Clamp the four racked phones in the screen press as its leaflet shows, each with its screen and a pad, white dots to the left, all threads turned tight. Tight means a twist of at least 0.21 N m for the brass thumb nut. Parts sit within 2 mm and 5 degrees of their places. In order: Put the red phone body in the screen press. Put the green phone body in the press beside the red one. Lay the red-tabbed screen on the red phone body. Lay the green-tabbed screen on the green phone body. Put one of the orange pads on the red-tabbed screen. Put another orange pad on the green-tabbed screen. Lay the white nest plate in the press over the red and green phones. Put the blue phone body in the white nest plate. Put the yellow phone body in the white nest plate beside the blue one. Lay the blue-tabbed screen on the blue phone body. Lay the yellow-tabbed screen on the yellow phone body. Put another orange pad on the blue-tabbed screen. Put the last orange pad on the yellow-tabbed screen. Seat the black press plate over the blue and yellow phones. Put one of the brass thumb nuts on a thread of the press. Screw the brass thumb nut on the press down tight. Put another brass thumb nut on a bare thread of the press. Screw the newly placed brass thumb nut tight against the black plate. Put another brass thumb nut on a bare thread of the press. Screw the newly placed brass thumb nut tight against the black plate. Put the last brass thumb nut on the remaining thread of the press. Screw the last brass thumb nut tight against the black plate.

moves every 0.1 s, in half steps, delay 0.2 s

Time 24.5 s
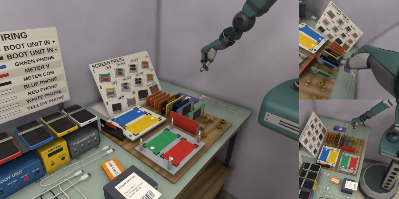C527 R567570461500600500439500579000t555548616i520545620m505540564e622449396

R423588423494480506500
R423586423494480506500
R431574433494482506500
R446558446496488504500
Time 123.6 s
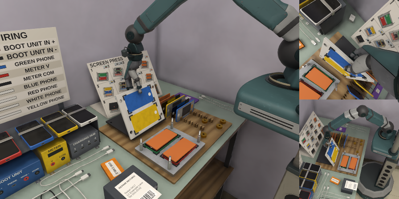C527 R492590445545580459441560554014t516545623i524574625m506573625e556480426

Rt502516491i499490498
Rt502516491m499489497
Rm499488497
R500496500t502517491i499490498
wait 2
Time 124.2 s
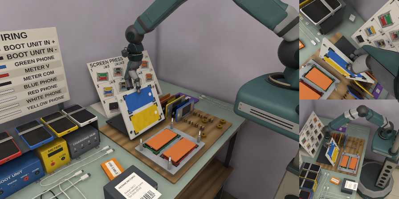C527 R492590445545580459441560554004t516551620i524570624m506570624e556480426

Rt502518490i499489497m500488495
hold
R500490502
R498478502
R498464502
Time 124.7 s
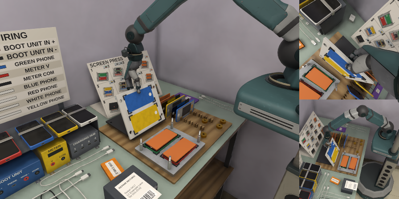C527 R492590445545580459441560554004t516551620i524570624m507569624e556480426

R498454502
R498442502
R498430504
R500430498500490500500
